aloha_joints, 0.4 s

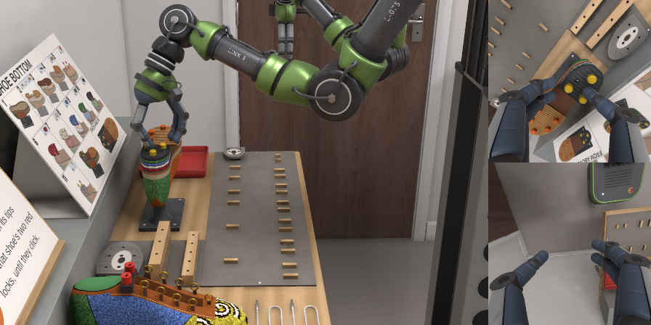R joints 42 -5 132 -30 -98 -142, 306 -491 243, 0 0 -100, 3 100 0, 65, tips 0 -41 145, 12 41 147, -12 40 147. L joints -23 22 90 -31 -90 -128, 598 54 202, -4 -3 -100, 82 57 -5, 39, tips 0 29 146, 12 -28 147, -12 -28 147. Torso joints 780. Base. Camera 424 1307 710, 0 -91 -41, -100 1 -1
[-0.405, 0.385, 1.576, -0.538, -1.571, -2.241, 0.31, 0.000, 0.029, 0.146, 0.012, -0.028, 0.147, -0.012, -0.028, 0.147, 0.725, -0.088, 2.306, -0.517, -1.705, -2.475, 0.51, 0.000, -0.041, 0.145, 0.012, 0.041, 0.147, -0.012, 0.040, 0.147, 0.780, 0.000, 0.000, 0.000]

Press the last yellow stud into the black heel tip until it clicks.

[-0.402, 0.225, 1.869, -0.626, -1.755, -2.187, 0.31, 0.000, 0.029, 0.146, 0.012, -0.027, 0.147, -0.012, -0.027, 0.147, 0.726, -0.089, 2.308, -0.516, -1.705, -2.475, 0.51, 0.000, -0.041, 0.145, 0.012, 0.040, 0.147, -0.012, 0.041, 0.147, 0.780, 0.000, 0.000, 0.000]
